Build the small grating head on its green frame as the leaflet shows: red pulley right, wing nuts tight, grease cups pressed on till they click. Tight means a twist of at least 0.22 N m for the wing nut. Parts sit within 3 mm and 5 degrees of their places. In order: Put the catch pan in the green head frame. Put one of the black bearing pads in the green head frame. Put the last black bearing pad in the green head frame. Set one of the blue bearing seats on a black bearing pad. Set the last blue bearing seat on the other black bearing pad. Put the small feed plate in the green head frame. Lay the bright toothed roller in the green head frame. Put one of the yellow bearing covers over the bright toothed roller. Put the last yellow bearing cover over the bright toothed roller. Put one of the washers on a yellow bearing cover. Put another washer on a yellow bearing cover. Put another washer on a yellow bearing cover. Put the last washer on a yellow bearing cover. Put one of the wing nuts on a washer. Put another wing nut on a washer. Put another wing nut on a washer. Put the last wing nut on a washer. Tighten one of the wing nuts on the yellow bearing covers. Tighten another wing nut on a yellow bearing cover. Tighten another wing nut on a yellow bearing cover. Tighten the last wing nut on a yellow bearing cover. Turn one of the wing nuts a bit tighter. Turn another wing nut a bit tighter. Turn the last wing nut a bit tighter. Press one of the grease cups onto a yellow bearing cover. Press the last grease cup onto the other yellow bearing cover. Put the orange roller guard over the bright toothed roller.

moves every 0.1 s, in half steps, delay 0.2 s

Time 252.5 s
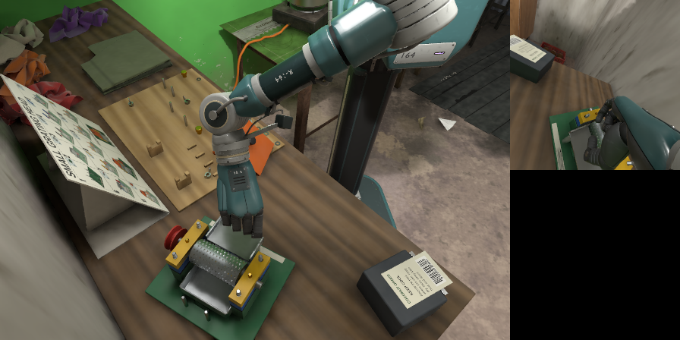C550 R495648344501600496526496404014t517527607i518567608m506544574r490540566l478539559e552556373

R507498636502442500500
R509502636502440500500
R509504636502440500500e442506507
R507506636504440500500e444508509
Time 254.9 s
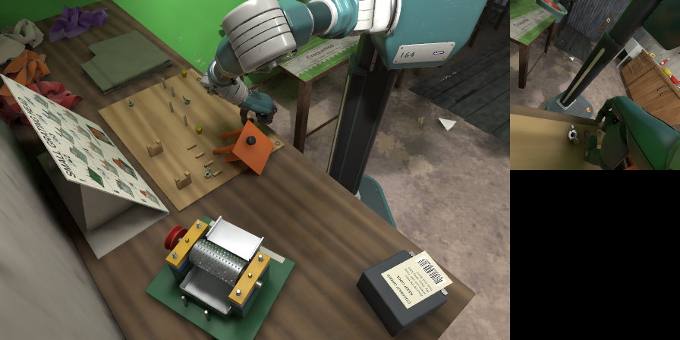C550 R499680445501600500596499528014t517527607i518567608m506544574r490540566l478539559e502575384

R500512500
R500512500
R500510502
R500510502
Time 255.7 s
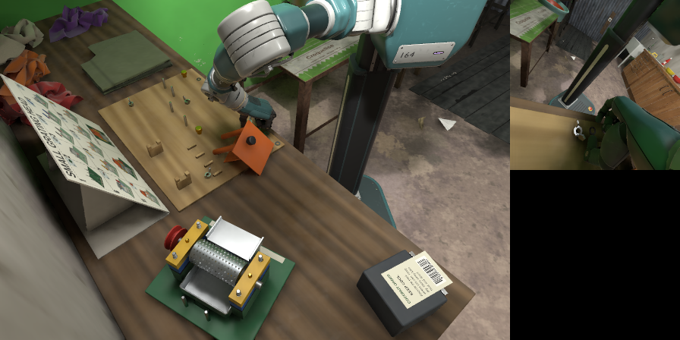C550 R499685445501600500596499529014t517527607i518567608m506544574r490540566l478539559e500577385

R502506502
hold
R500502502
R500502502
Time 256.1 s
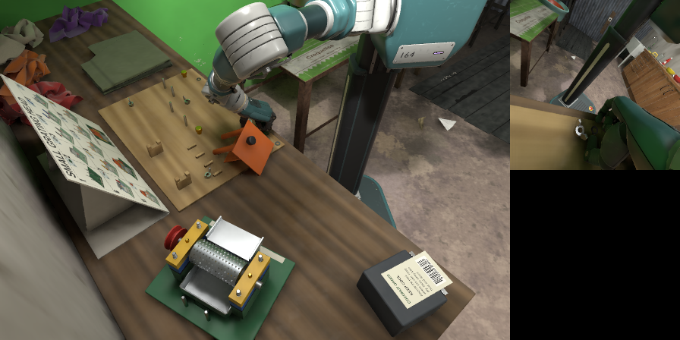C550 R499687445500600500596499529014t517527607i518567608m506544574r490540566l478539559e499579386

R502504502
Ri499500500
R502500502t500499500
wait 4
Ri499501501
Rt500503501i500497501
Rt500505500i500496500
Ri500495500
Ri500495500
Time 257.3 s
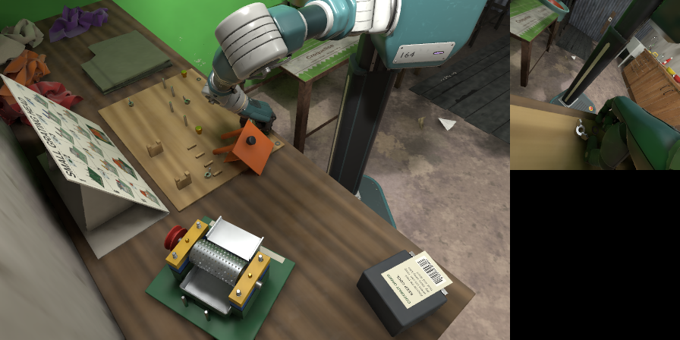C550 R499687445501600500596499529014t517526606i517567607m506544574r490540566l478539559e498579386

Rt500502500i500495500
Ri500495500
Rt500502500i500495500
R500502500t500503500i500495500
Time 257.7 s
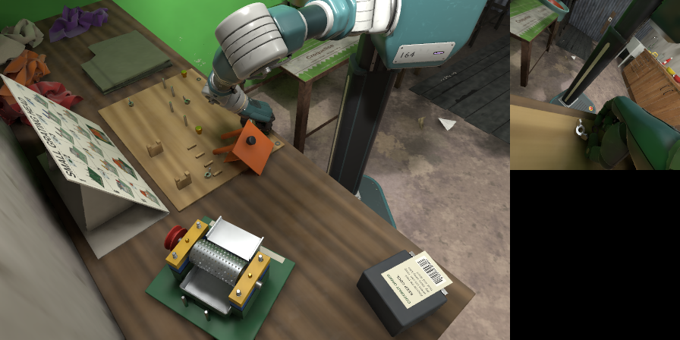C550 R499687445501600500596499529007t517531606i518561608m506544574r490540566l478539559e498579386

Rt500504500i500496500
Rt500501499i500498499
Rt501503498i501496498m500500497r500500497l501500498
R502502502t501504497i501495497
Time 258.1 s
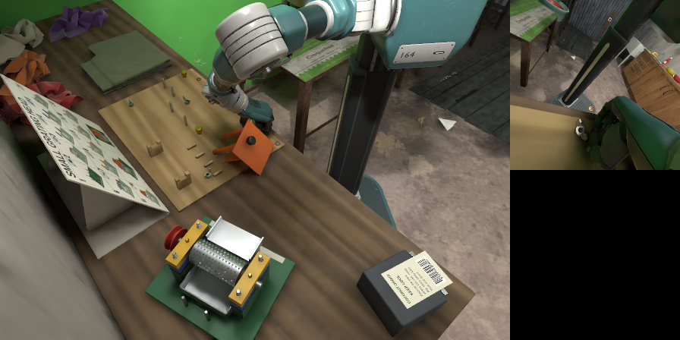C550 R499687445501600501596499529004t517532607i518558608m506544574r490540566l478539559e498579386

R502500502t501505498m500500497r500500497l501501497
Rm500500497r500500497
Rm500500497r500500497l500500498
Rm500500497r500500497l500500498
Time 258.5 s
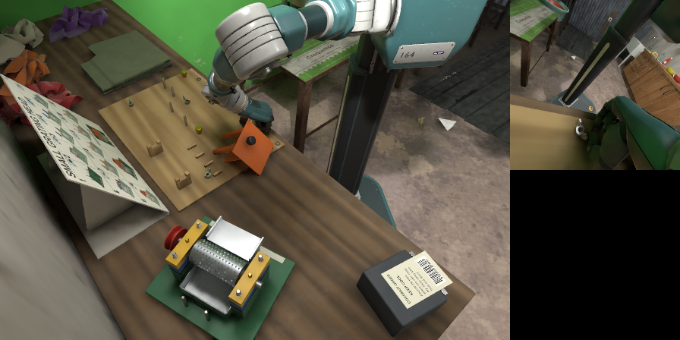C550 R499687445500600500596499529003t518533607i518558608m506544571r490540563l479540556e498579386

hold
R502498502m500500497r500501497l500501498
R502490502
R502480502
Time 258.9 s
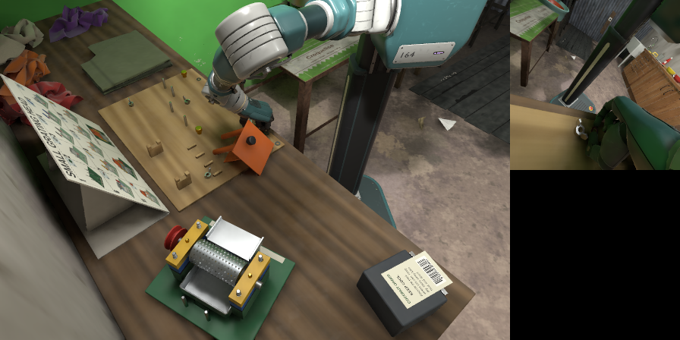C550 R499687445500600500596500529003t518533607i518558608m507544568r490540560l479540554e498579386

R502466502498502500500t500505497i501494497m500500497r500501498l500501498
R502450500498506500500
R498418490500510500500
R493390476500516500500m500501499r499501499
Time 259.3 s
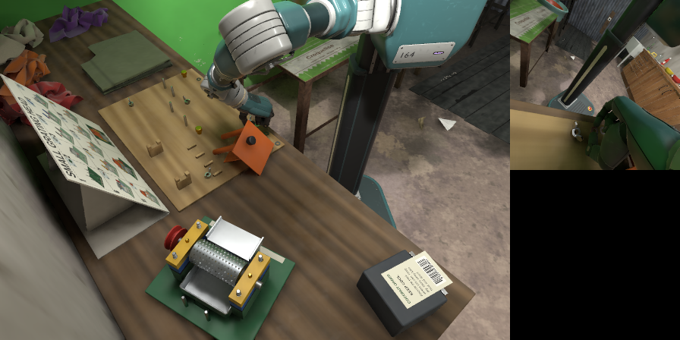C550 R499682445501600500596500528004t518533607i518558608m507544564r490541557l478541552e500576385

R487386450500522500500
R478398427500524500500
R469420401500526500500
R463440385500528500500
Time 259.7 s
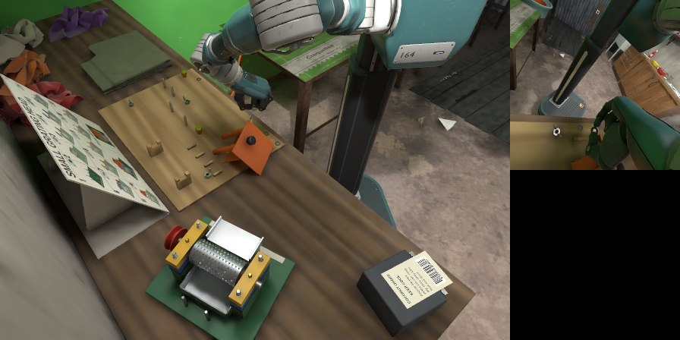C550 R496660437500600500599500515004t518533607i518558608m507545563r490542556l478542551e512564382

R461460375500530500500
R459472371500530500500
R459482371498530500500
R461488369498530500500
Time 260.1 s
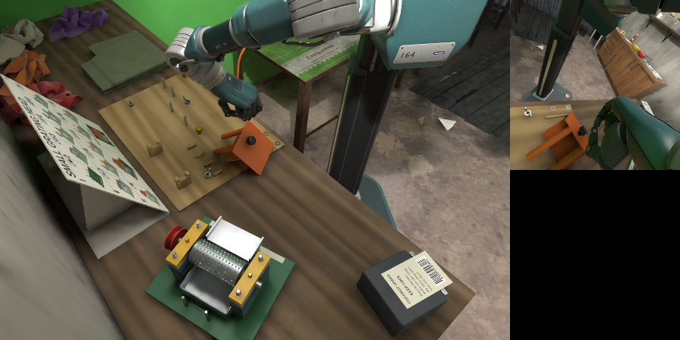C550 R488648412500600501600500495004t518533607i518558608m507545563r490542556l478542551e524558378

R461494367498530500500
R461500367498530500500
R459504369498530500500
R459508369498528500500
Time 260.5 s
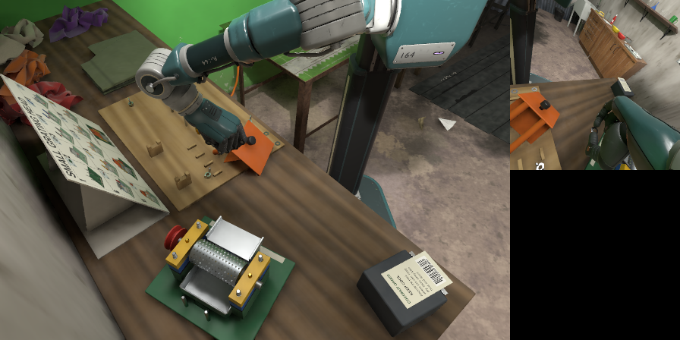C550 R480645384500600501596500473004t518533607i518558608m507545563r490542556l478542551e526561376

R461518369496524500500
R465530381496522502500
R476544417498516502500
R487550454498510500500
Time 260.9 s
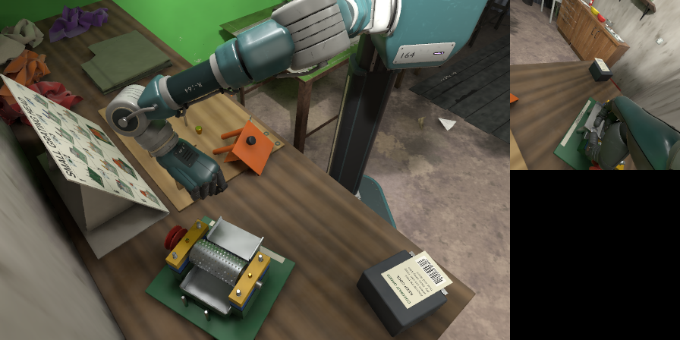C550 R471648356501600501590500456004t518533607i518558608m507545563r490542556l478542551e521568375

R496534482
R500512498
hold
R502498502498500502500
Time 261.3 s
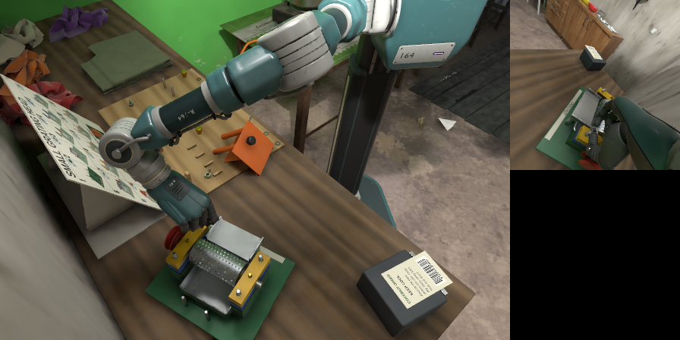C550 R468656347501600501587500450004t518533607i518558608m507545563r490542556l478542551e516576375

hold
R502502502
R504506500
R504510500
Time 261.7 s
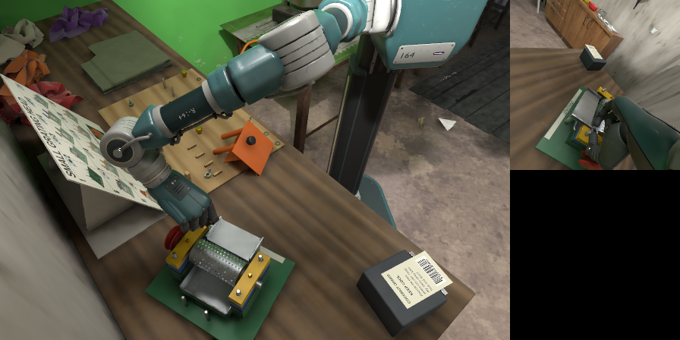C550 R468656347500600500587500450004t518533607i518558608m507545563r490542556l478542551e516576375

R504510500
R502510502
R502508502
R502506504
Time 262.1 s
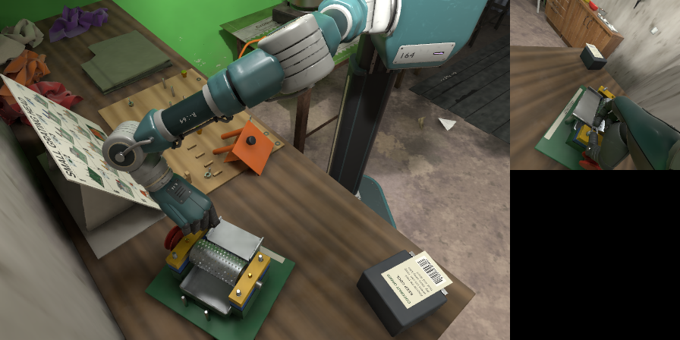C550 R468658346500600500587500450004t518533607i518558608m507545563r490542556l478542551e516577374

R502504504
hold
R502500502
hold
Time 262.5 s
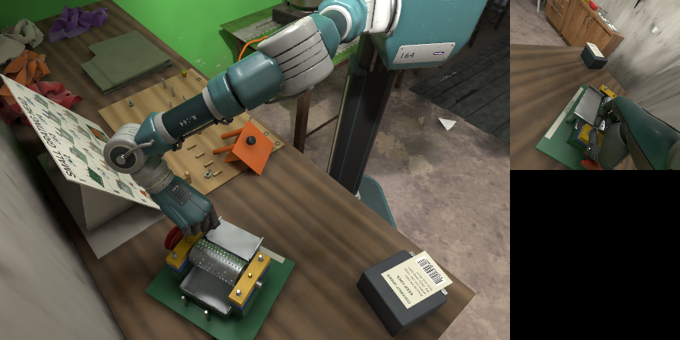C550 R468660346500600500587500450004t518533607i518558608m507545563r490542556l478542551e516578374

hold
Rt499505497i501494498r500501499
hold
hold
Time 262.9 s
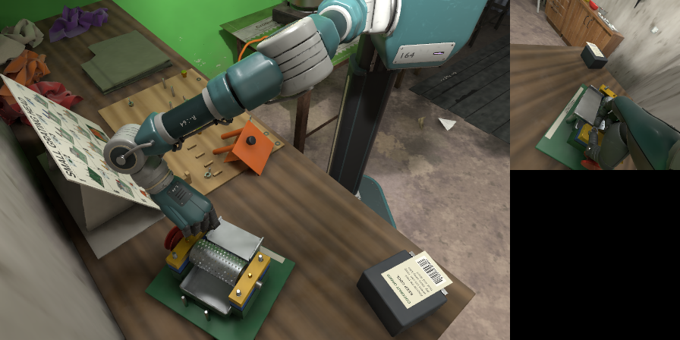C550 R468660346500600500587500450004t518533607i518558608m507545563r490542556l478542551e516578374

R504498502
hold
hold
hold
